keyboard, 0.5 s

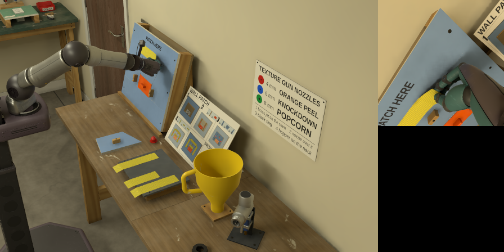R -164 987 2187, 4 24 97, 90 42 -14, 0, tips 15 40 124, 24 50 125, 7 52 124, -10 43 56, -22 42 51. Base. Camera 1334, 0 53 85, 100 -1 0

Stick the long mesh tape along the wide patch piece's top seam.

-
